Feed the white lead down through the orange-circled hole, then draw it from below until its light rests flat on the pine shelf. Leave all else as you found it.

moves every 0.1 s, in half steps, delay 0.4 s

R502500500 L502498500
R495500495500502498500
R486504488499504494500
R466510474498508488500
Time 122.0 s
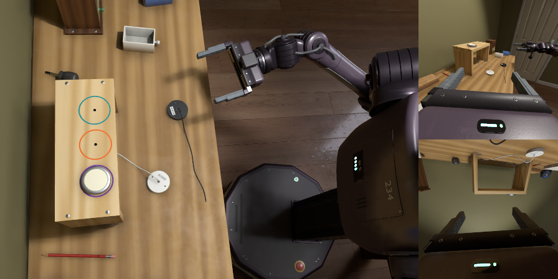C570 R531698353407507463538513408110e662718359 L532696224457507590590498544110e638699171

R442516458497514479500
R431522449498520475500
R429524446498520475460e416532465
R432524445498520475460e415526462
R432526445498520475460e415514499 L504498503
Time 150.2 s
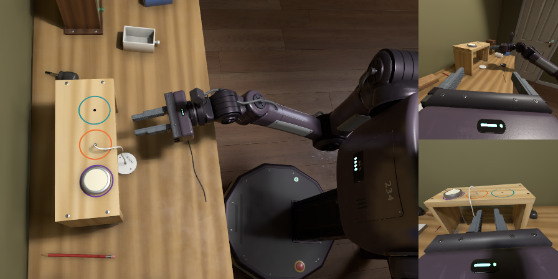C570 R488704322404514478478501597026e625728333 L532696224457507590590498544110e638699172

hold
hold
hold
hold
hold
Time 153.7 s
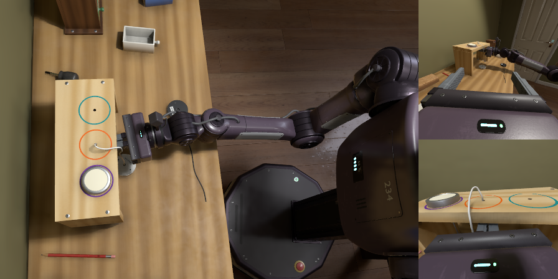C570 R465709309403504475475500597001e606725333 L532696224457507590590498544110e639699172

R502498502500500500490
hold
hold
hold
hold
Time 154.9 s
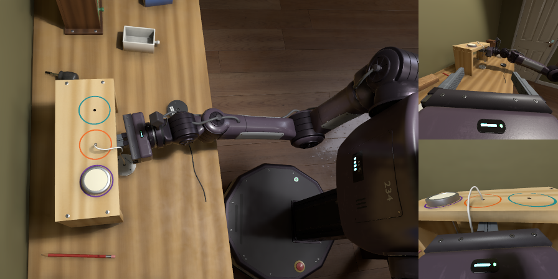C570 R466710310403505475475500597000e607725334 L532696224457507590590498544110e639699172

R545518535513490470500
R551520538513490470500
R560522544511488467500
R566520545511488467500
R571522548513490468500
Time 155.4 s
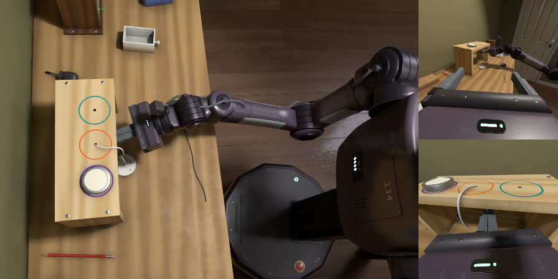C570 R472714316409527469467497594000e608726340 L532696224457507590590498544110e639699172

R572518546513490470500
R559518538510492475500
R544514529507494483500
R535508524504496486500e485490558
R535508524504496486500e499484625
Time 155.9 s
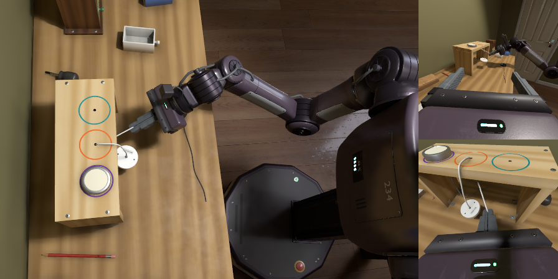C570 R491720327426558465456498590000e604725343 L532696224457507590590498544110e638699172

R539512524504494486500e506474641
R537514522504494486500e508466617
R532510517504496488500e507468586
R528508513501496492500e506474562
R526508512501496494500e508482542
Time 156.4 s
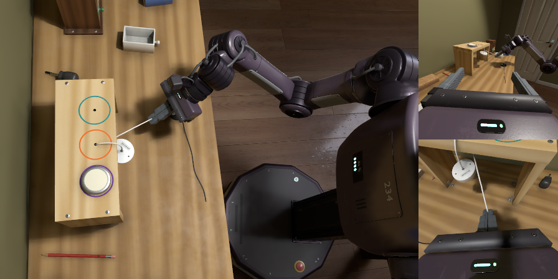C570 R501723334436569466452499588000e603721363 L532696224457507590590498544110e639699172

R524508514501498496500e511486530
R522508514e516490525
R524508514e521492523
R524506514e523492524
R522508512e523490522
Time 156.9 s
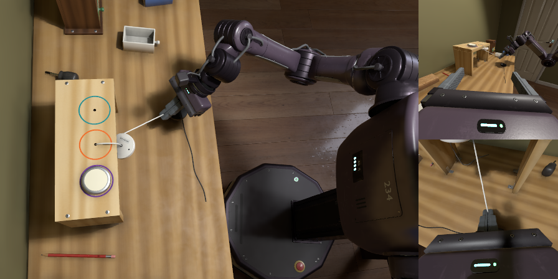C570 R507725337441574466450500587000e605716377 L532696224457507590590498544110e639699172

R522508512e525490520
R524510514e525488522
R527512518e527488524
R524506516e525488522
R520508511e522486518
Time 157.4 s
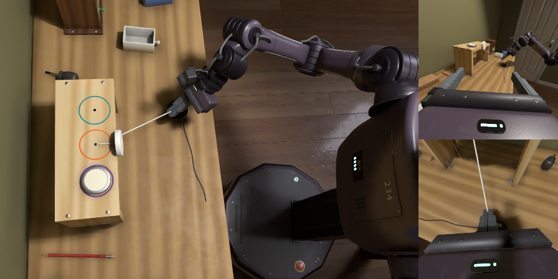C570 R512727340441574466450500587000e613713385 L532696224457507590590498544110e639699172

R517508507e520486517
R513504506e515486519
R509502506500500500500e510488516
hold
R504500501
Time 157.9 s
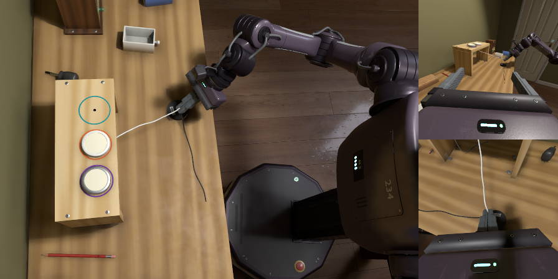C570 R518730344442574466450500587000e620711390 L532696225457507590590498544110e638699172

hold
hold
R491500493e487490508
R480504485e476484512
R469512479e466496499
R462520474e463510480
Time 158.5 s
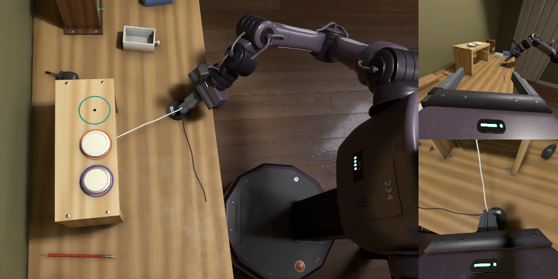C570 R519730345442574466450500587000e622708393 L532696224457507590590498544110e638699172

R464530472
R473538478
R486532488
R496522497500500500520
hold
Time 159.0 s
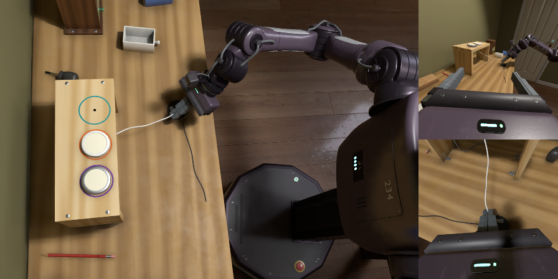C570 R512733340442574466450500587000e616708393 L532696225457507590590498544110e638699172

R504502501
hold
hold
hold
R502496502
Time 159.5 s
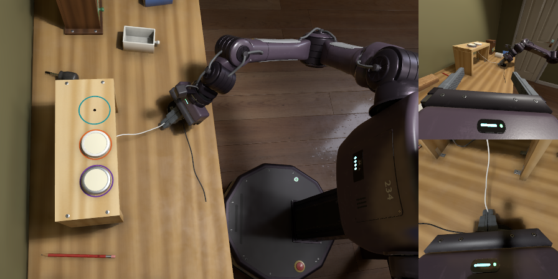C570 R508741337442574466450501587000e614710389 L532696225457507590590498544110e639699172

R503484505
R509468507500500500540
R520442513500500500540
R531418521500500500540e492462539
R542412531500500500540e502430567
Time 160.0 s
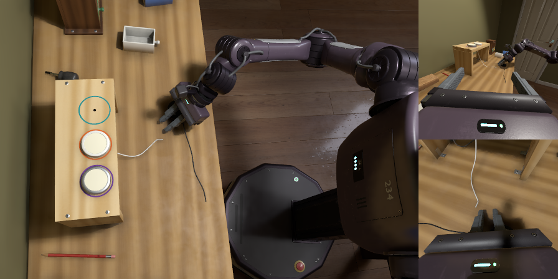C570 R508740337442574466450501587020e614710390 L532696225457507590590498544110e638699172

R547416536500500500540e516406581
R547428534500498500533e525400573
R544440531e533406558
R533458523e531434537
R522476514e520466517
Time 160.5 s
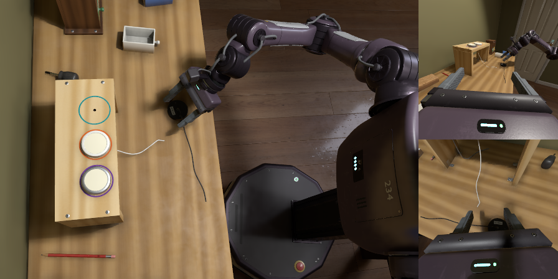C570 R516721342442574467450500587085e615695403 L532696224457507590590498544110e638699172

R509490506
R504496503
hold
hold
hold
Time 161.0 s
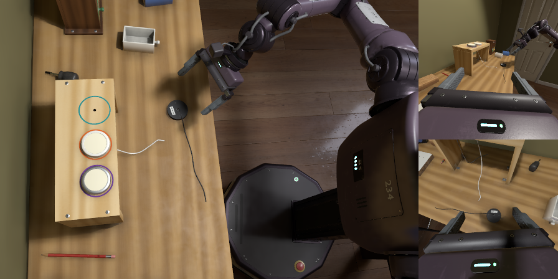C570 R524709348442574466450500586110e622680412 L532696225457507590590498544110e638699172

hold
hold
hold
hold
hold
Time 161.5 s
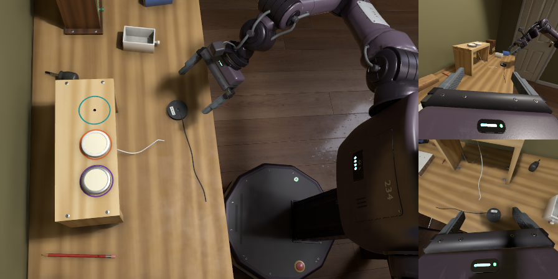C570 R524709349442574466450500586110e622680412 L532696225457507590590498544110e638699172

hold
hold
hold
hold
hold
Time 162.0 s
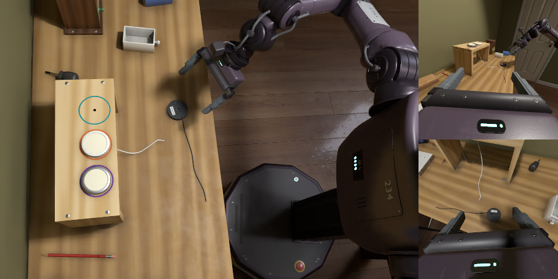C570 R524709349442574466450500586110e622680412 L532696225457507590590498544110e638699172

done
